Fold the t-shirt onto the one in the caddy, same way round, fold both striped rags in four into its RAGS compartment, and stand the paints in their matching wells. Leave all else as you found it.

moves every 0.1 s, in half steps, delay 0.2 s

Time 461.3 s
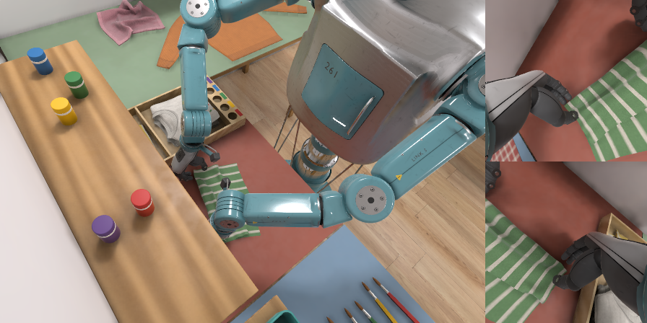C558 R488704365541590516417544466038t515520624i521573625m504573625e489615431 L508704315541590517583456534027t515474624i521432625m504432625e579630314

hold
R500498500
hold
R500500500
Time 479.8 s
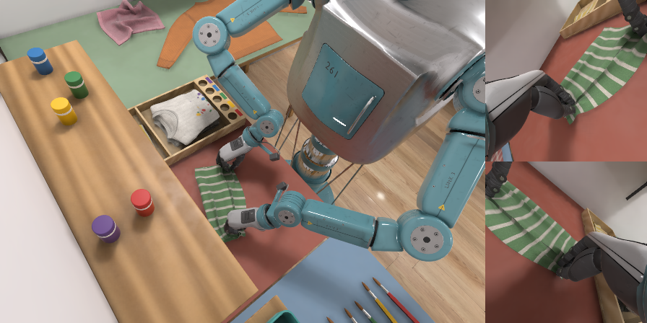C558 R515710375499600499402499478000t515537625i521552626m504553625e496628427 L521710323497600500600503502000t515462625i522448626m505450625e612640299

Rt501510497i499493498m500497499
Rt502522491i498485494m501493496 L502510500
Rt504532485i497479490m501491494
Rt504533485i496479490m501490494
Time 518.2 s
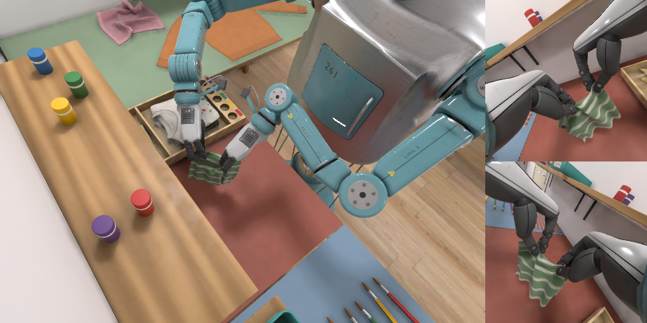C558 R493668359524595480487483402000t516537624i522551626m504552623e492625464 L509668353470595498549517585000t516463625i522450625m505448623e580634317

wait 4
B501495499
B503484497
B505471494
B506459491
B507450489
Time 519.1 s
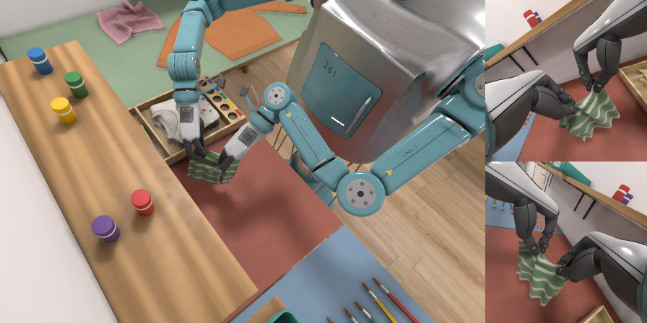C558 R491668361523595480486483402000t516537624i522551626m504552623e490625466 L507668355469595499549517585000t516463625i522450626m505448623e577634320

B509444488
B510441487
B509440487
B509443487
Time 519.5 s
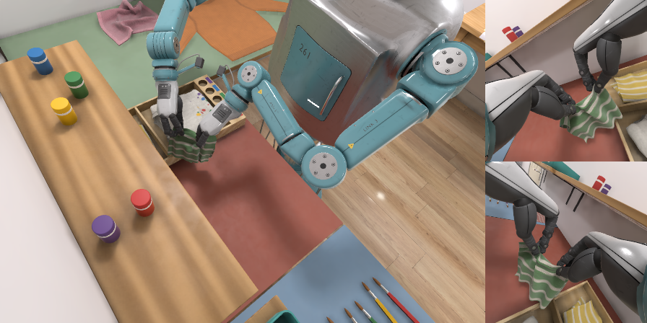C558 R474668380523595479483483403000t516537624i522551626m504552623e476625485 L490668374469595500552517584000t516463625i522450626m505448623e559634336

B508449488
B507457490
B505467493
R498500498 L502500498 B503478496
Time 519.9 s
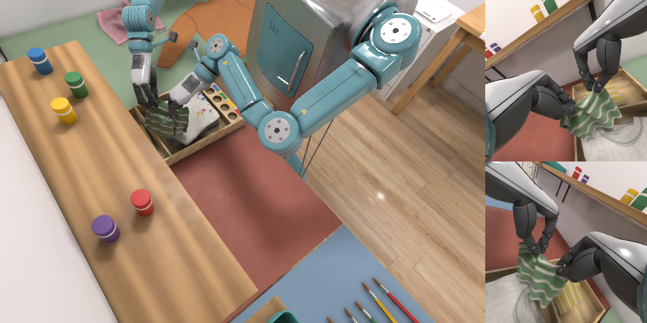C558 R454668404522595478479482404000t516537624i522551626m504552623e461625508 L469668397470595501556517581000t516463625i522450626m505448623e537634356

hold
hold
hold
hold
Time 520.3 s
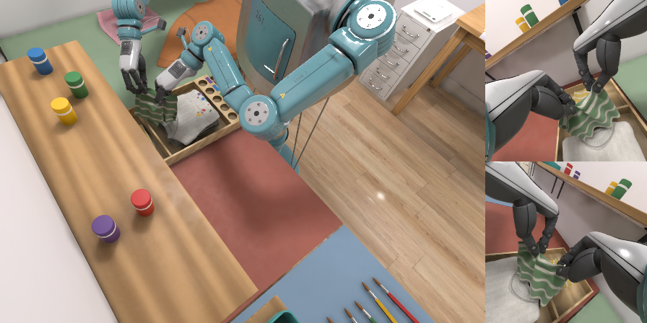C558 R446668414522595477478482404000t516537624i522551626m504552623e455625518 L461668407470595501557517581000t516463625i522450626m505448623e529634364

hold
hold
hold
R500500500 L500500500
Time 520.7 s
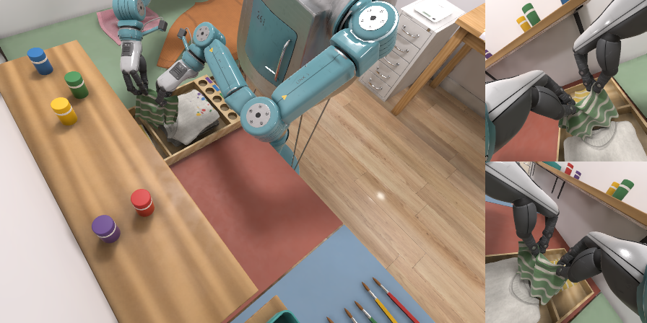C558 R447668413522595478478483404000t516537624i522551626m504552623e455625517 L462668406470595501557517581000t516463625i522450626m505448623e530634364

hold
hold
hold
R498500500498504500500 L500500498498504502500
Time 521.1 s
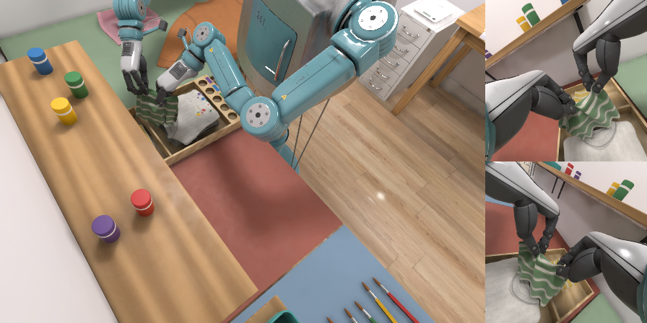C558 R447668413522595478478483404000t516537624i522551626m504552623e455625518 L462668406470595501557517581000t516463625i522450626m505448623e529634364

R500500498494508502500 L498500494496506504500
R500502498490514504500 L496502490492510506500
R498502496488518504500 L492502486490514508500
R494502492486522506500 L488502480490518510500
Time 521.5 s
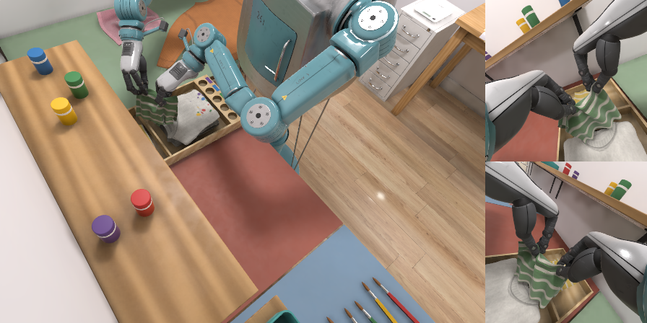C558 R447668413520595475475481405000t516537624i522551626m504552623e456625518 L462668405468595501558519579000t516463625i522450625m505448623e530634363

R490504486486524506500 L484504476488518512500
R488506484484524506500 L479506474488520512500
R486506484484524506500 L475506474488520512500
R482508480486524508500 L473508471488516512500e509484472
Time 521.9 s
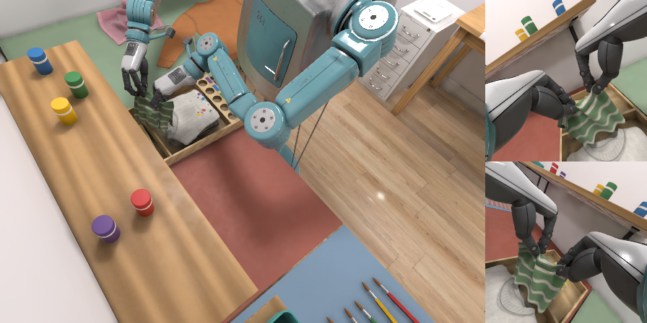C558 R445668411512593464462471412000t516537624i522550626m504552623e459630521 L459669401461592497565529570000t516463625i522450625m505448623e532632358

R478510476486522510500 L469510467490514512500
R469514471486518510500 L461512461492514512500
R463514467488518510500 L455514459492512512500
R459514463488518510500 L453514455490512512500
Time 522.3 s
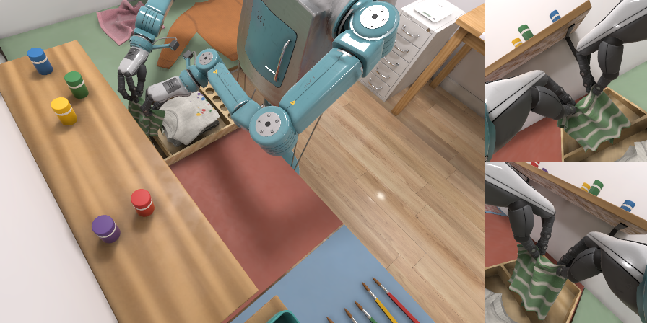C558 R441670406500588453450459424000t516537624i522550626m504552624e466639519 L453670395453588495570541558000t515462625i522451625m505448623e534629352

R457516461488518510500 L451514453490512512500e504490490
R457514459490516508500 L451512455492510512500e500488492
R457510461490512508500 L451508457494508510500e496492498
R453506461492508506500 L451506459496506508500e492496504
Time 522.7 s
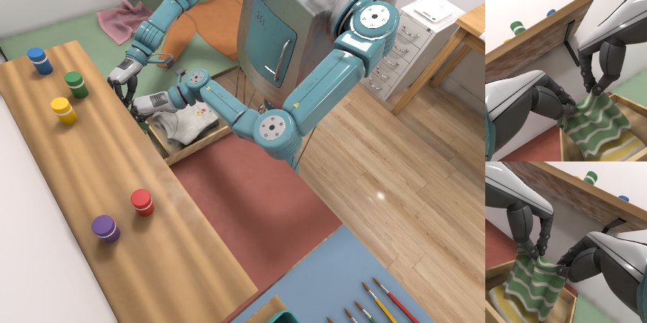C558 R432673398487583446444449435000t515537624i522551626m504552624e472648510 L442673386445583494571551548000t515462625i522451625m505448623e536628349

R451504463494506506500 L451504461496504506500e488494508
R451504463496504506500 L451504463496504506500e484496512
R451504463496504504500 L449504463498504506500e482498518
R449504463496502504500 L449506461498502504500e480498522
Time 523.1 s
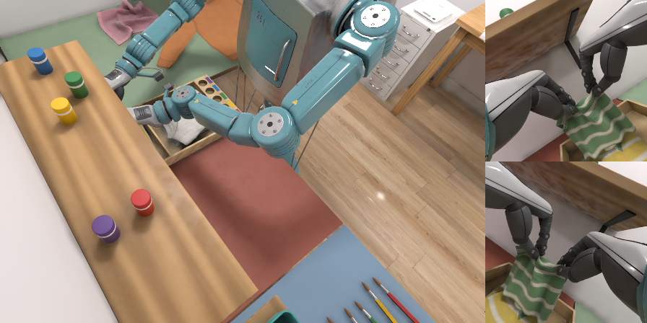C558 R422674390480579443442443441000t515537624i522550626m504552624e473651498 L432674377440580493570557543000t515463625i522451625m505448623e534627350

R451506463 L451506463498502504500e479498526
R455510467498502502500 L453508467
R459508469 L459508469
R470508477 L470510477
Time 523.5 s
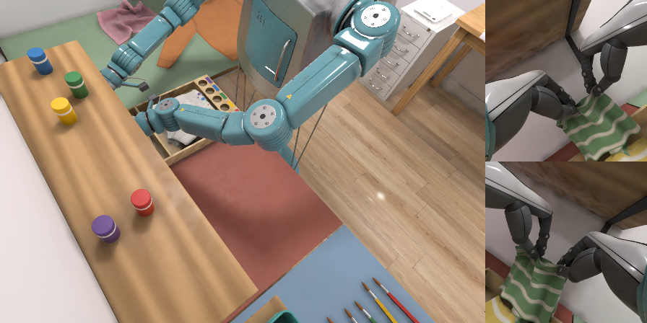C558 R411676381477577441443440444000t515537624i522550626m504552624e469646487 L421676369437577493569560540000t515463625i522451625m505448623e530626354

R478506484 L478506482
R488504492
L498500498
L500500500
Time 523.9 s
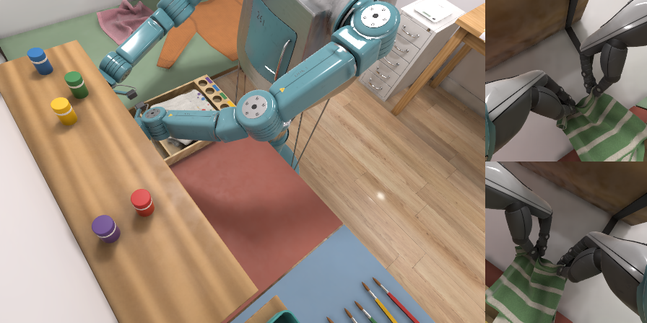C558 R404678376476577441443440444000t515537624i522550626m504552624e466641478 L414677363437577494569560540000t515463625i522451625m505448623e526627361

hold
hold
hold
hold
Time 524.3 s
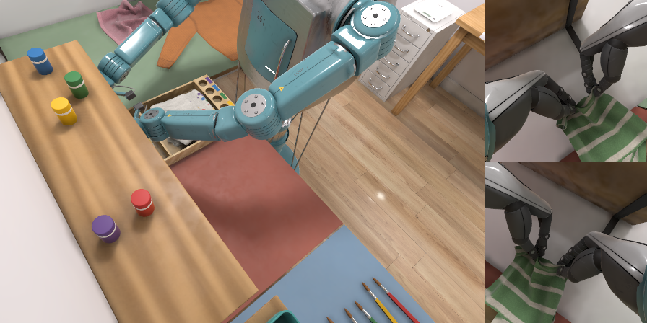C558 R403678376476577441443440445000t515537624i522550626m504552624e466640477 L413677363437577494569560540000t515463625i522451625m505448623e526627362

hold
hold
R508498506 L508498506
R518494514 L518494514
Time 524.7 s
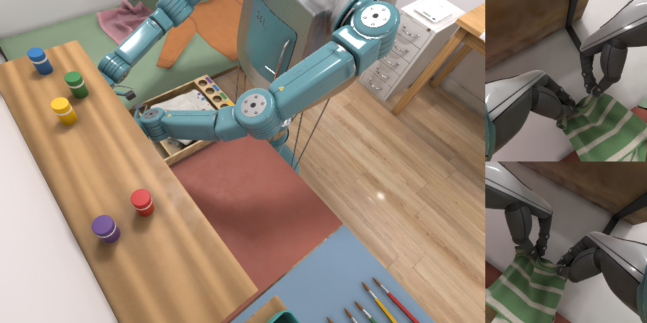C558 R403678376476577441443440445000t515537624i522550626m504552624e466640477 L413677363437577494569560540000t515463625i522451625m505448623e526627362

R528490523 L530490523498500500500
R539486529 L539486529498500502500e521496466
R545484535498500500500 L547484535e523496464
R549482539 L551482537e523498468
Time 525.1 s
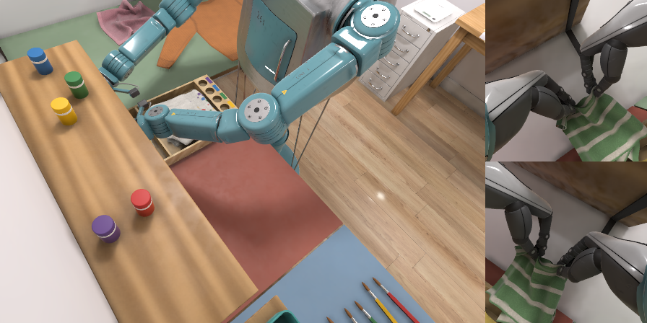C558 R407676379476577441443440444000t515537624i522550626m504552624e468644482 L417676366437577493569560540000t515463625i522451625m505448623e528627358

R551484541500498500500 L553484539500500498500e523500472
R551484541502498498500 L551484541500502496500e520498476
R551484539504498496500 L551486541502502496500e518498478
R553482539504498496500 L551484539502502496500e518498480
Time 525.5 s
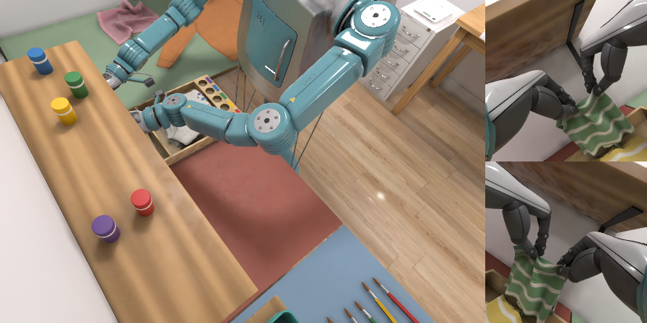C558 R417673387476577440443439445000t515537624i522550626m504552624e473651494 L427673374436577493569561540000t515463625i522451625m505448623e533626351

R553482537504498496500 L551482537502502496500e516496482
R551480537504500496500 L551478535504502494500e514494484
R551476535508500492500 L551474533506504490500e514486480
R553472533510502490500 L551472531506508486500e514480476
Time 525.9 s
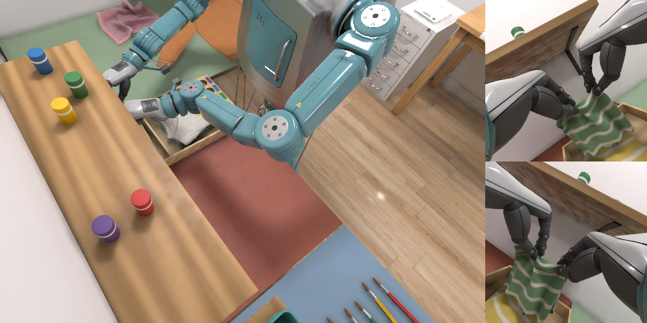C558 R428669395479579442442442442000t515537624i522550626m504552624e477653505 L439669382438579495571558539000t515463625i522451625m505448623e537626346

R555470531510504488500 L551470531506510486500e512476476
R555466529512504488500 L551466527508508486500
R553462525512502490500 L548462523508508486500
R550460519512502488500e488492496 L544460519508508486500
